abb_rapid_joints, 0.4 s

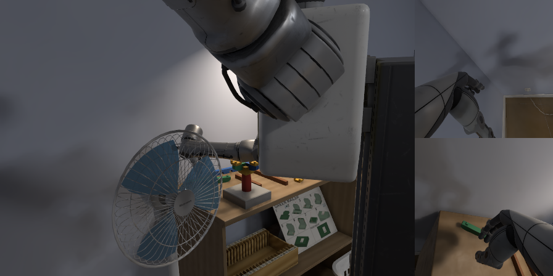R joints 15 33 -3 75 -4 -83 71, 559 -621 96, -10 -3 -99, 30 -95 -1, 26, tips 15 29 134, 26 71 136, 7 72 136, -11 43 71. L joints -49 136 71 116 92 -63 63, 601 269 629, 0 0 -100, -100 0 0, 104, tips 9 10 133, 25 -112 135, 6 -113 135, -11 -113 131. Torso joints 888. Base. Camera 8 659 629, 35 -90 -26, -94 -35 -5
T_ROB_R: MoveAbsJ [14.7,32.6,-2.7,74.8,-3.8,-83.0,71.5], vmax, fine, tool0;
T_ROB_R: g_MoveTo 26.2;
T_ROB_R: Set_thumb [15.1,29.3,134.1];
T_ROB_R: Set_index [25.9,71.1,135.5];
T_ROB_R: Set_middle [7.4,72.2,135.5];
T_ROB_R: Set_ring [-10.6,43.1,70.9];
T_ROB_L: MoveAbsJ [-49.2,136.4,70.6,115.8,92.0,-62.9,63.1], vmax, fine, tool0;
T_ROB_L: g_MoveTo 103.7;
T_ROB_L: Set_thumb [8.8,9.9,133.1];
T_ROB_L: Set_index [24.9,-112.5,134.8];
T_ROB_L: Set_middle [6.5,-112.6,135.3];
T_ROB_L: Set_ring [-11.3,-113.3,131.3];
Set_torso [887.7];
Set_base [0.0,0.0,0.0];

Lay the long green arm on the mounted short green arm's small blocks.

T_ROB_R: MoveAbsJ [15.0,33.7,-2.7,74.3,-2.9,-82.0,69.7], vmax, fine, tool0;
T_ROB_R: g_MoveTo 28.6;
T_ROB_R: Set_thumb [15.1,28.3,134.1];
T_ROB_R: Set_index [25.9,73.1,135.5];
T_ROB_R: Set_middle [6.4,73.2,135.5];
T_ROB_R: Set_ring [-10.6,43.1,71.0];
Set_base [0.1,0.1,0.0];
